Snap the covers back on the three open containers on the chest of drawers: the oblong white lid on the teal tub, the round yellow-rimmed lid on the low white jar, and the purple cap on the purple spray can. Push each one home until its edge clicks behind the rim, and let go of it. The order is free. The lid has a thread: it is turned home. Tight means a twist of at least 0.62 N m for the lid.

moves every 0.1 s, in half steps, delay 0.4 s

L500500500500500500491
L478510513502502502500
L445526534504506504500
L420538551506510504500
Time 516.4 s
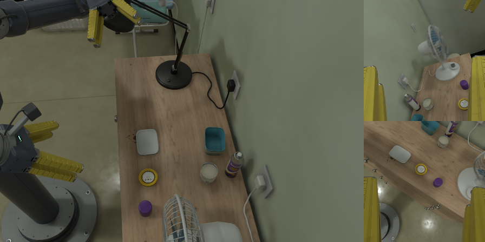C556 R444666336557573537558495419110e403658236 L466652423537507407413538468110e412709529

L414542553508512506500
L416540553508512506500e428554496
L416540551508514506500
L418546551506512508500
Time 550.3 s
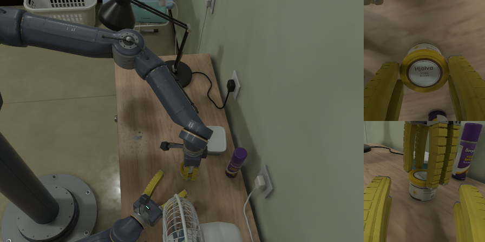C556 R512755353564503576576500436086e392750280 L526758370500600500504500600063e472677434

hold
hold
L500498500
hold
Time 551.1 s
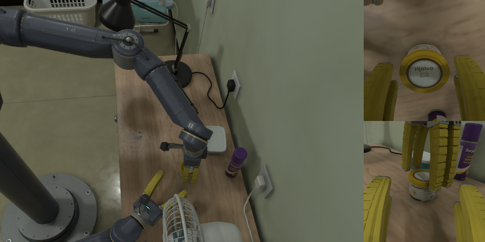C556 R512755353564503576576500436086e392750280 L526758370500600500503500600079e472677433

L500500500500392500500e498518504
L500500500500392500500e498516500
L500500500500392500500e498514502
L500500500500390500500
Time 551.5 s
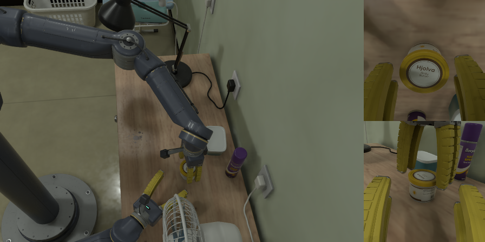C556 R512755353564503576576500436086e392750280 L526758370500600500455500589079e471679434

L500502500500390500500
L500502500500390500500
L500502500500390500500
L500500500500392500500
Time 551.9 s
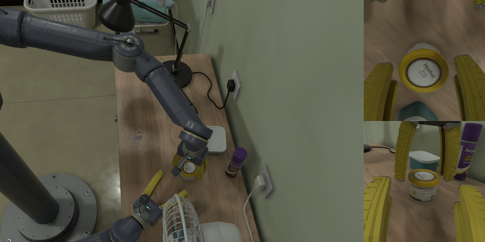C556 R512755353564503576576500436086e392750280 L526758370500600500405500531079e471682434

L500500500500392500500
L500500500500392500500e496522502
L500500500500390500500e494524500
L500500500500390500500e496522500
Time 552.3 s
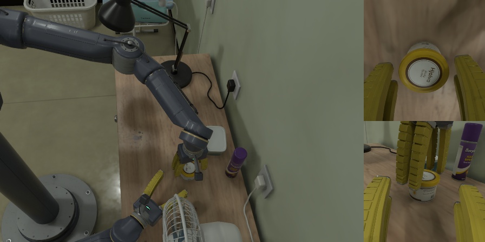C556 R512755353564503576576500436086e392750280 L526758370500600500412500453079e470685434

L500502500500392500500
L500502500500392500500
L500502500500392500500
L500500500500390500500
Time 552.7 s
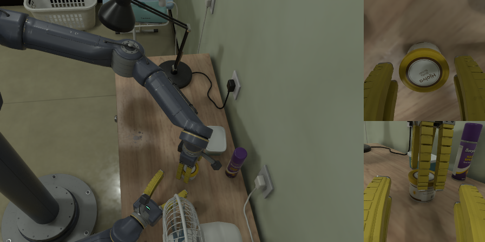C556 R512755353564503576576500436086e392750280 L526758370500600500472500404079e470689435

L500500500500390500500
L500500500500392500500
L500502500502392500500e492526492
L500500500500392500500
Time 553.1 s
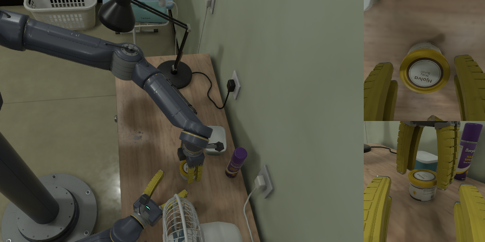C556 R512755353564503576576500436086e392750280 L526758370500600500549500413079e469693435

L498502500500392500500
L500500500500390500500
L500502498500392502500
L500502500500394502500e496510494
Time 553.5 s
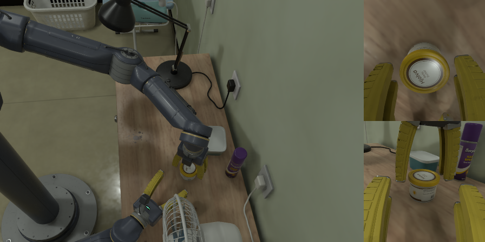C556 R512755353564503576576500436086e392750280 L526758370500600500596500473079e467698433

L500500500500400500500
L500500500502434500500
L500500500500474500500
L500500500
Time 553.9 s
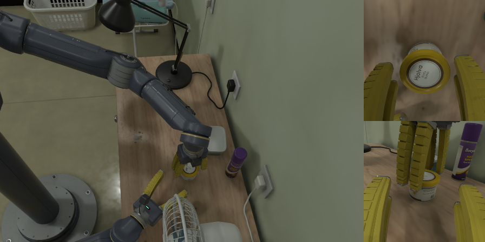C556 R512755353564503576576500436086e392750280 L526759370500600500587500550079e466701432

hold
L500500500502500500460
L500500500502500500460
L500500500500500500460
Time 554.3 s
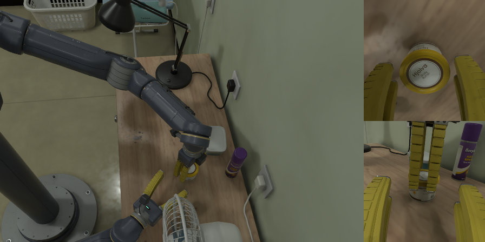C556 R512755353564503576576500436086e392750280 L526758370500600500568500573079e466702432

hold
hold
L500500500500500500460
L500500500500500500490
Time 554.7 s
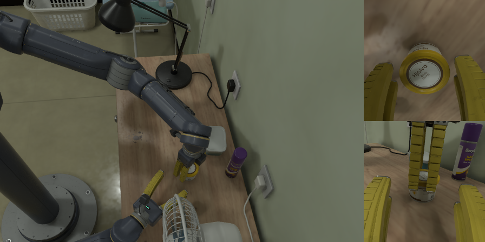C556 R512755353564503576576500436086e392750280 L526758370500600500568500573078e466702431

L500500500500500500490
L500502500500500500490
L500514500
L500524500500506500500e502494500
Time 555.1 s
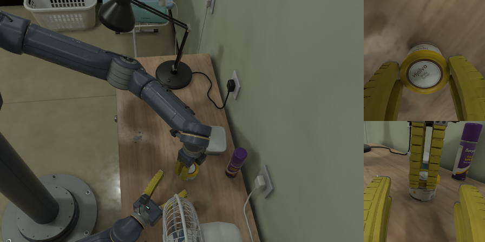C556 R512755353564503576576500436086e392750280 L526758370500600500568500573064e466702432

L500526500502542500500e510470506
L500526500502582502500e512462508
L500526502502604502500
L498526500502610500500
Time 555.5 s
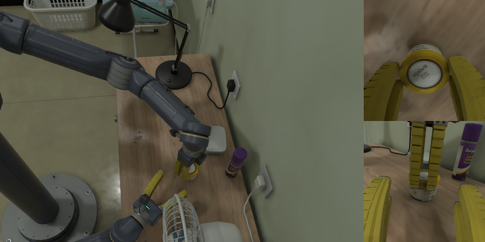C556 R511754353564503576576500436086e392750280 L526758370501600499571500570064e466702432

L498526500502612500500
L498526500502612500500
L498526500504612500500
L496526500502612498500
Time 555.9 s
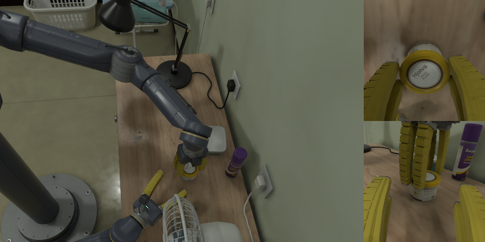C556 R511755353564503576576500435086e392750280 L526759370500600499600500503064e469694435

L496526500502612498500
L496526500502612498500
L496526500502612498500
L494526500502612500500
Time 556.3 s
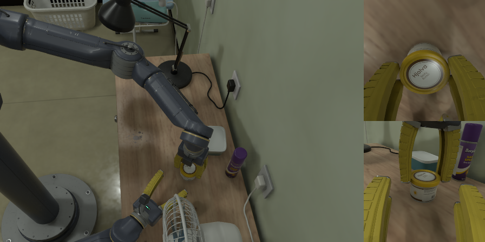C556 R511755353564503576576500436086e392750280 L526759370500600499572500430064e470689434

L494526500500610500500
L494526500500606500500
L494526502500572500500
hold
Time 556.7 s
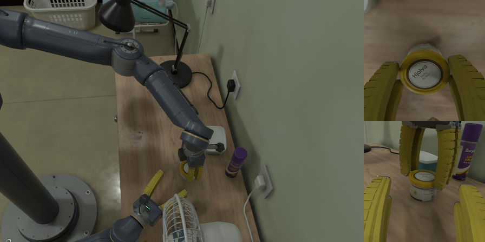C556 R511755353564503576576500436086e392750280 L526759370500600500510500400064e470685433

L500526504500508498500
hold
L500524504
L500516504
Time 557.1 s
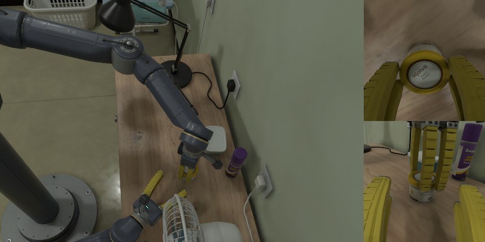C556 R511755353564503576576500436086e392750280 L526759369500600500460500408064e471683433

R502502502 L500504504
R510502512 L500488502
R521500525 L500472502
R531498539 L500460498e502482506
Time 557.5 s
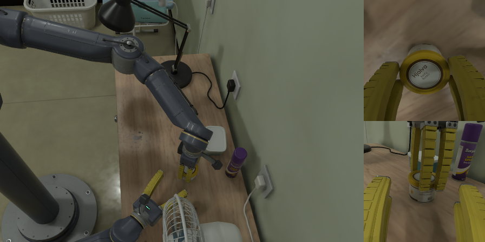C556 R511755353564503576576500436086e392750280 L526759369500600500460500409064e471683433

R538502545 L500456498
R540502547 L500456498
R536500543 L502458500
R529500535 L500472500
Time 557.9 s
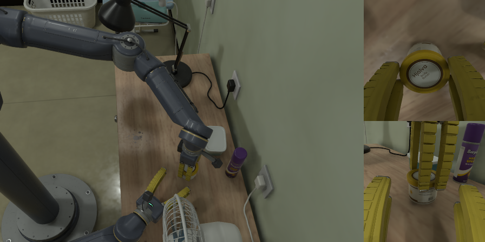C556 R516755359564503577577500436086e396750284 L526753369500600500459500409063e471680435

R525500527
R521500521
R515500518
R508500510
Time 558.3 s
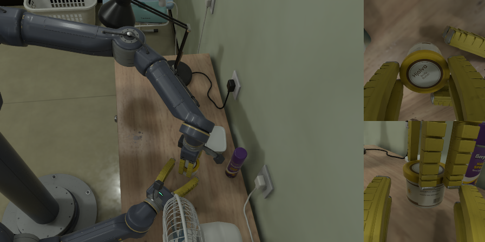C556 R523755366564503577577500436086e403748293 L526746369501600500459500409063e472676436

hold
hold
R500500500500500500460
R500500500500500500460
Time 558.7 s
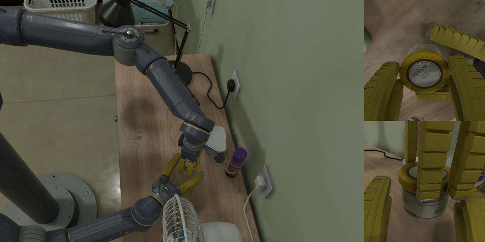C556 R526755370564503577577500436086e406747298 L526746369500600500459500409063e472676436

R500500500500500500460
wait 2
R500500500500500500460
R500500500500500500460
R500500500500500500490
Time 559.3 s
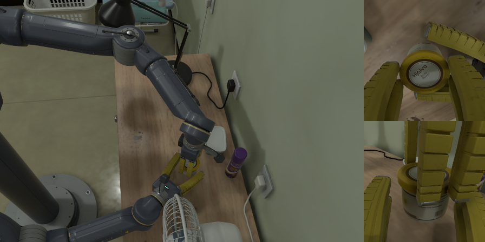C556 R526755370564503576576500436081e406747298 L526746369500600500459500409063e472676436

R498500500500500500490
R498500500500500500490
hold
hold
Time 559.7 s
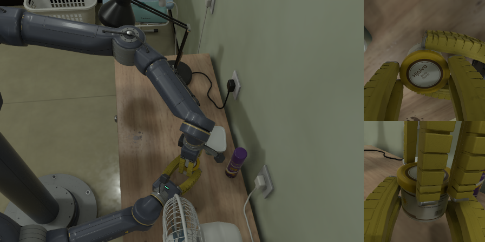C556 R526755370565503576576500435060e406747298 L526746370500600500460500408063e472676436

L500498500500502500500
hold
hold
L500498498500510500500
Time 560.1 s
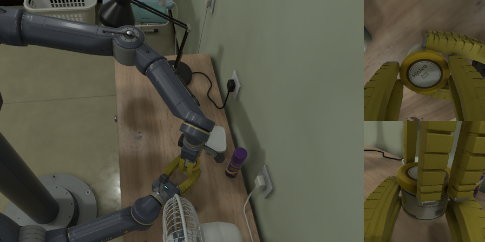C556 R526755370565503576576500435060e406747297 L526746369500600500460500409063e472676436

L502498498500518500500
L500498498500522500500
L500498500500524500500
R498500502500494500490 L500498500498520500500
R498500502500494500490 L502498502498514500500
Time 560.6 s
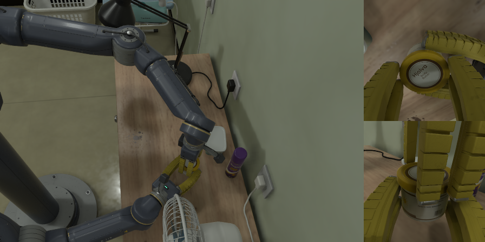C556 R526755370566503575575501433061e406747297 L526746369500600500454500411063e472675435

R498500500500494500490 L502498500500512500500
R496500500500494498490 L502498500500512500500
L500498500500514500500
R500500502500500500500 L500498502500500500500
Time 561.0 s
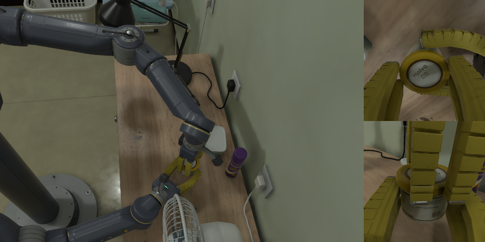C556 R527755370567504575575501433061e406747297 L526746369500600500447500415063e472675436

L500498500
R500500500500498502490
R500500500500496502490
R500500500500496500490
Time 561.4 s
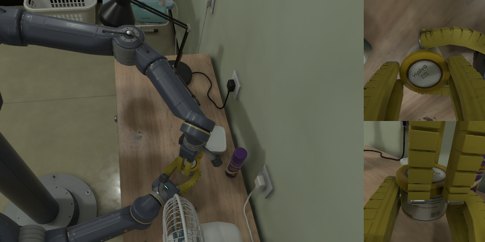C556 R527755370568503573573501432061e405748298 L526746370500600500447500415063e472675436

L498498498500506500500
L500498500500514500500
L500498500500518500500
hold
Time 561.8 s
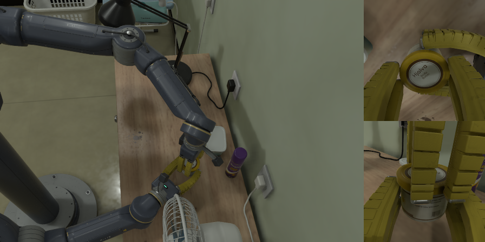C556 R526755370568503573573501432061e405748297 L526746369500600500447500415063e472675435

L498498500498510500500
hold
L500498500
hold
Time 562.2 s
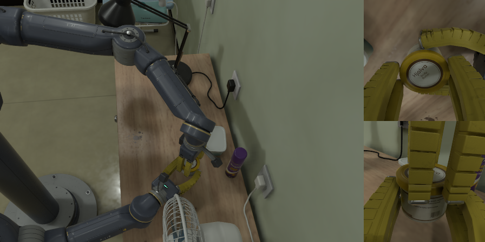C556 R527755370569503572572501431061e405748298 L526746369500600500442500419063e472675435

hold
hold
L500498500500516500500
L500498500500522500500
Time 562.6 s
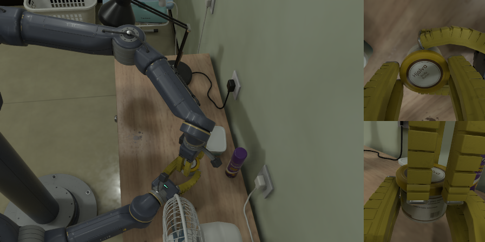C556 R527755370569503573573501431061e405748298 L526746369500600500441500419063e472675435

L500498502500518500500
R498498500500492500490 L500498502500512500500
R498498500500492500490
R498498500500492500490
hold
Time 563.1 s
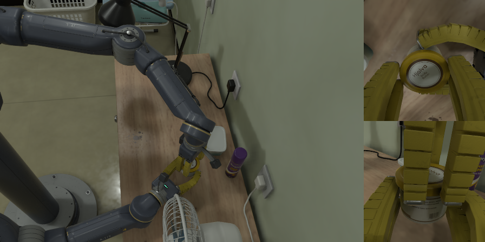C556 R527755370569503572572501431062e405748298 L526746369500600500436500423063e472674435

R496500500500494500500
hold
hold
hold
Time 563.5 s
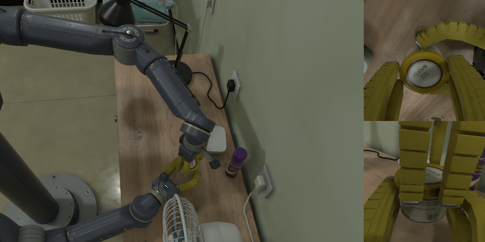C556 R527755370569504573573501431062e405748298 L526746369500600500435499424063e472674435

R498498500500492500521
hold
hold
hold
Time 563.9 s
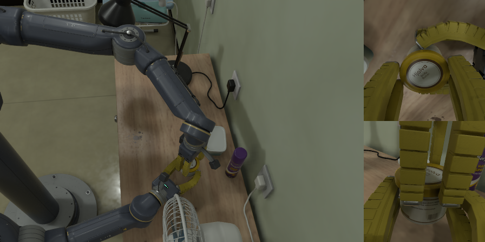C556 R527755370569504572572501431062e405748298 L526746369500600500435499424063e472674435

R498498498
hold
R492498490
R475498473
